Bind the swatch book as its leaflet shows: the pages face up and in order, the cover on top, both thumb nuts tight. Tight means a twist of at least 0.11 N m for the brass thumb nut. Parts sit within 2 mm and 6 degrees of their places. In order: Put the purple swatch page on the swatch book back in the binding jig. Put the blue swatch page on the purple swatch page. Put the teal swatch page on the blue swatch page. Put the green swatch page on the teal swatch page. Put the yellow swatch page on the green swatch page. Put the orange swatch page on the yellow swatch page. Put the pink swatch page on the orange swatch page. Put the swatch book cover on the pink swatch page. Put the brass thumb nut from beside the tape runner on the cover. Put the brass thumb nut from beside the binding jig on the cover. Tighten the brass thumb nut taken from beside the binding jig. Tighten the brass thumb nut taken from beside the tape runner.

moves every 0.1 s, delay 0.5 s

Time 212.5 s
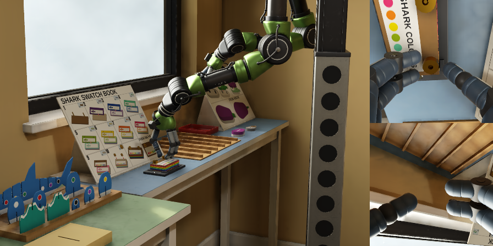C510 R513567833448585495520507402027t500478629i512521630m488522630e624516855 L480615741501600500413501550024t500521645i512481647m488480647e573523732

Lt500496500i500504500m500504500
L501500500t500495500i500505500m500505500
Lt500495500i500505500m500505500
L500500500t500495500i500505500m500505500
L500500500t500495500i500505500m500505500
Lt500499500i500505500m500505500
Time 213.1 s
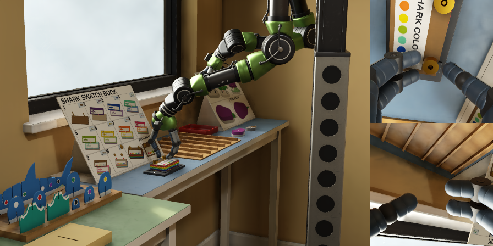C510 R513567833448585495520507402027t500478629i512521630m488522630e624516855 L479615741500600500407500537023t500521645i512481647m488480647e574523732

Lt500501500i500502500m500505500
Li500500499m500506500
Lt500496499i500503499m500502499
Lt500491497i500506498m500503498
Lt500489496i500507498m500503497
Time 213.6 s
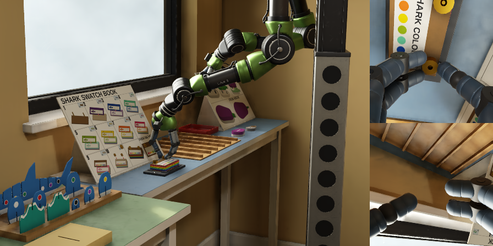C510 R513567833448585495520507402027t500478629i512521630m488522630e624516855 L479615741500600500407500537010t500514646i512487647m488487647e574523732

Lm500505498
L501500499500502500500t500492497
L502500499500511500500
L502500500500522500500
L502500500500533500500t500491497m500506498
L501500500500540501500t500490496i500507497m500506497
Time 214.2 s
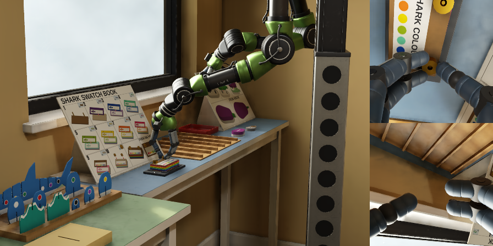C510 R513567833448585495520507402027t500478629i512521630m488522630e624516855 L479615741500600500407500537007t500513645i512489647m488489646e574523732

L501500500500547501500t500489495i500508497m500507497
L502499501501553500500
L502499501501559500500
L502499500501563500500t500489496
L502499500500565499500t500491497m500506498
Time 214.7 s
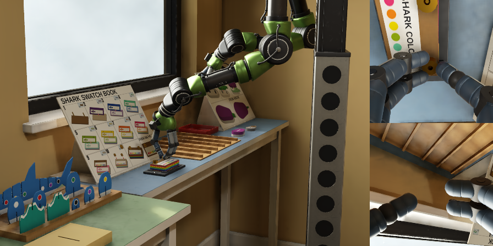C510 R513567833448585495520507402027t500478629i512521630m488522630e624516855 L479615741500600499426501567007t500514645i512489647m488490646e571523732

L502499500500565499500t500490496m500506497
L502499500500565499500
L502499499500565499500
L502499499500565499500
L502499499500565499500
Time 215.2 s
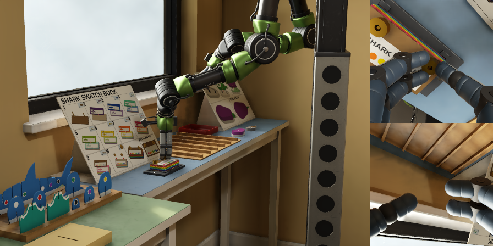C510 R513567833448585495520507402027t500478629i512521630m488522630e624516855 L480616741499600499507501600006t500513645i512489647m488491646e557523731

L502499499500565499500
L502499499500565499500
L502499499499566499500
L502499499499566499500
L501499499499565500500i500510496m500508497
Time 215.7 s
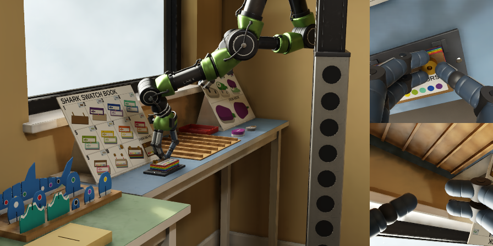C510 R513567833448585495520507402027t500478629i512521630m488522630e624516855 L480616741499600500588501547006t500513645i512489647m488490646e542519732

L501500499500565500500
L501500499500565500500
L501500499499566500500
L501500500499566501500
L501500500499566501500
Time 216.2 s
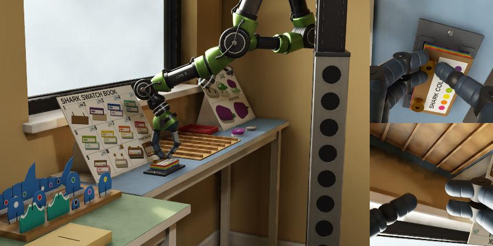C510 R513567833448585495520507402027t500478629i512521630m488522630e624516855 L480615740500600500587501450006t500512645i512489647m488490646e540519736

L501500500500566501500
L501500500500565501500
L501500500500562501500
L501500500500559501500
L501500500501554501500
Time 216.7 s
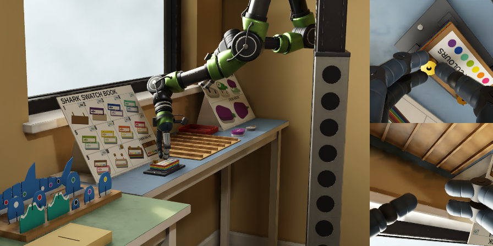C510 R513567833448585495520507402027t500478629i512521630m488522630e624516855 L480615740500600500504500400006t500512645i512489647m488490646e554522736

L501500500501548501500
L501500500501541501500
L501500500501534502500
L501500500501522502500
hold
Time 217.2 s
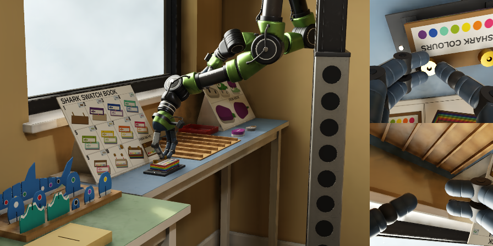C510 R513567833448585495520507402027t500478629i512521630m488522630e624516855 L479615740501600499421501438006t500512645i512489646m488490646e568523732

hold
hold
hold
L501499499501500500500t500495499i500504499m500504499
Lt500499500i500501500m500501500
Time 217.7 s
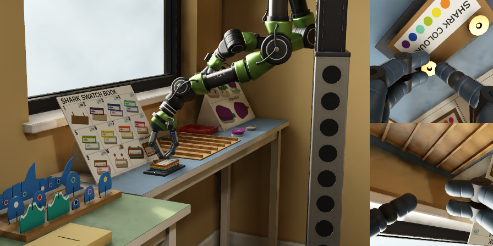C510 R513567833448585495520507402027t500478629i512521630m488522630e624516855 L479615741500600499402500480006t500513645i512489646m488490646e573523731

L501498500t500501500i500498500m500498500
L501499500501498500500t500503500i500497500m500497500
L502499500501488500500t500504499i500496499m500496499
L501498500501477501500t500506500i500493500m500493500
L501498500501466501500t500506500
L500497500500459501500t500504500
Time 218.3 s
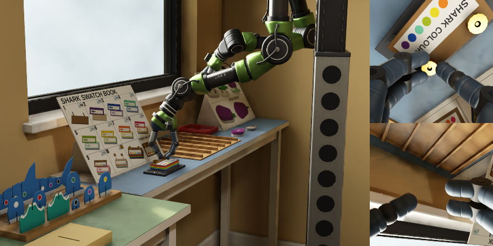C510 R513567833448585495520507402027t500478629i512521630m488522630e624516855 L479615740500600499402500481008t500514645i512489647m488489647e574523731

L500497499500453500500t500501500
L500498499500448500500t500499500m500499500
L500498499500442500500
L501499500500438500500
L502499500500435500500
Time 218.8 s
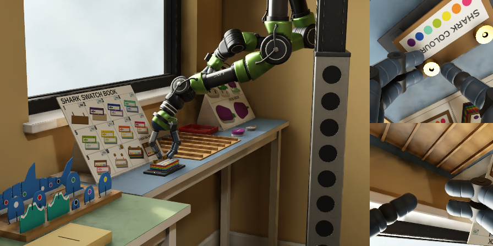C510 R513567833448585495520507402027t500478629i512521630m488522630e624516855 L480615740500600500412500453022t500521645i512482647m488482646e571523731

L502499500500435499500
L502499500500434499500
L502499501500434498500
L502499501500434498500
L501499501501435499500
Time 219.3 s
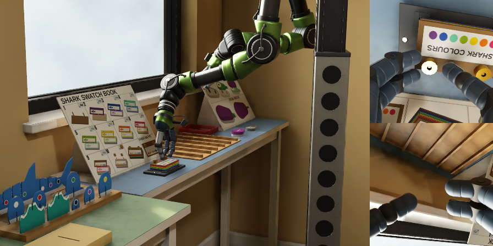C510 R513567833448585495520507402027t500478629i512521630m488522630e624516855 L480615740499600501478500402023t500521645i512481647m488481646e558523735

L501499501501435499500
L501499501501434499500
L501499501501434499500
L501499501501434500500
L501500501501435500500
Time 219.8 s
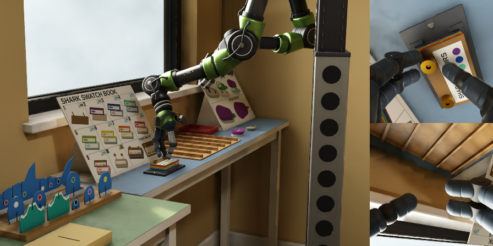C510 R513567833448585495520507402027t500478629i512521630m488522630e624516855 L480614740499600499571500430023t500521645i512481647m488481646e543519737

L501500501501435500500
L500499501501435500500
L500499500501435500500
L500499500500434500500
L500499500500434500500
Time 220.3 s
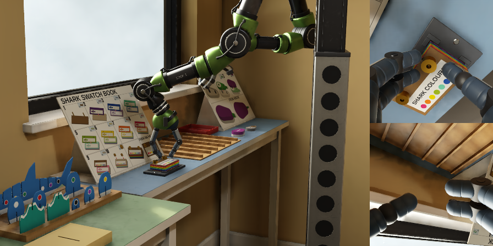C510 R513567833448585495520507402027t500478629i512521630m488522630e624516855 L480614741499600499597501524023t500521645i512481647m488481646e541519733

L500499500500434501500
L500500500500435501500
L500500500500438501500
L500500500500442502500
L500501499500447502500
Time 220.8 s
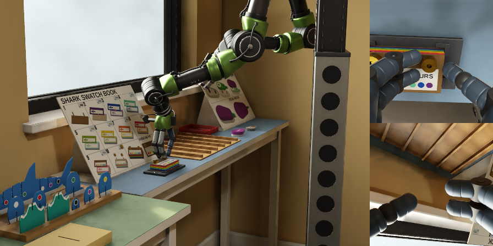C510 R513567833448585495520507402027t500478629i512521630m488522630e624516855 L480614741501600499531500595023t500521645i512481647m488481646e554522730

L501501499499452502500
L501501499499459501500
L500500499499466501500
L500500500500478501500
hold
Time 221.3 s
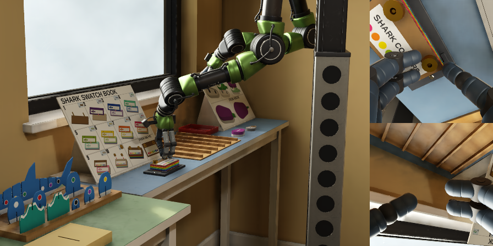C510 R513567833448585495520507402027t500478629i512521630m488522630e624516855 L480615741501600500440501580023t500521645i512481647m488481646e569523732

hold
hold
hold
Lt500496500i500505500m500505500
hold
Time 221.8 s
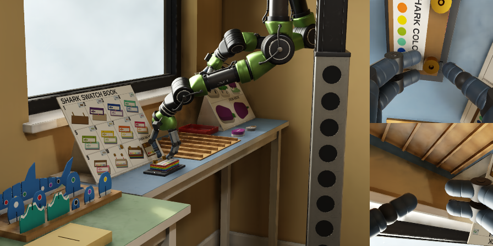C510 R513567833448585495520507402027t500478629i512521630m488522630e624516855 L479615741500600500408500538023t500521645i512481647m488481646e574523732

L500500500t500496500i500506500
Lt500496500i500506500m500505500
L500500499t500496500i500506500m500505500
Lt500496500i500503500m500505500
Lt500501500i500500499m500505500
L501500500t500497499i500504498m500502499
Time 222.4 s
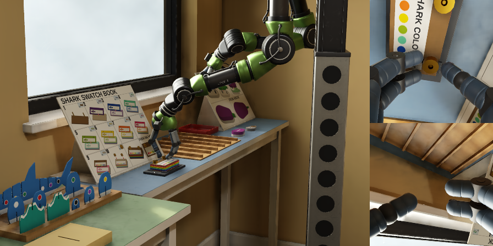C510 R513567833448585495520507402027t500478629i512521630m488522630e624516855 L479615741500600500407500537016t500517645i512485647m488485646e574523732

Lt500493497i500507497m500504498
Lt500491497m500504498
hold
Li500506498m500505498
L501500500500506500500
L502500500500516500500
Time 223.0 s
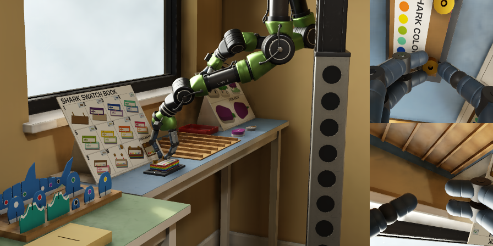C510 R513567833448585495520507402027t500478629i512521630m488522630e624516855 L479615741500600500407500537007t500514645i512489646m488489646e574523732

L502500500500528500500i500507498
L501499500500537500500t500492497
L501499501500544500500t500491496m500505498
L502500501501550500500t500490496i500507497m500506498
L502500501501555500500i500508497
L502500500501560500500m500506497
L502499500500564500500
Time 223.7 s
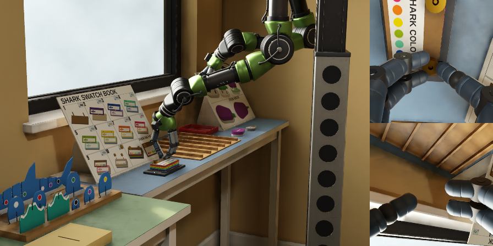C510 R513567833448585495520507402027t500478629i512521630m488522630e624516855 L479615741500600500418500557007t500514645i512490647m488490646e572523732

L502499500500565500500
L502499500500566499500
L502499500500565499500
L502499499500565499500
L502499499500565499500
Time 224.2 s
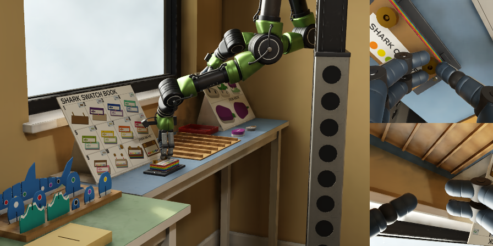C510 R513567833448585495520507402027t500478629i512521630m488522630e624516855 L480616741499600499486501599006t500513645i512490647m488490646e559523731

L502499499500565499500
L502499499500565499500
L502500499500565499500
L502500499499566499500
L502499499499566500500
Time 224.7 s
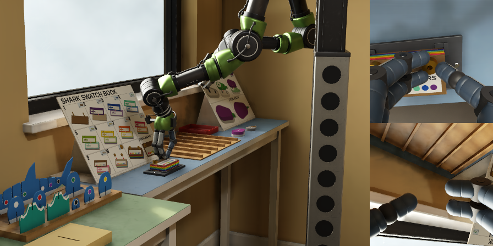C510 R513567833448585495520507402027t500478629i512521630m488522630e624516855 L480615741499600500577501564006t500513645i512490647m488490646e543520731

L501500499499565500500
L501500499499565500500
L501500499499565500500
L501500499500566500500
L501500500500566501500
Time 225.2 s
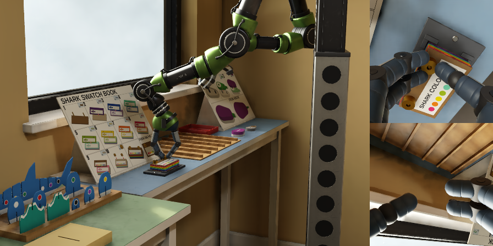C510 R513567833448585495520507402027t500478629i512521630m488522630e624516855 L480615740499600501595501469006t500512645i512489647m488489646e540519736

L501500500500566501500
L501500500500566501500
L501500500500564501500
L501500500500561501500
L501500500500556502500
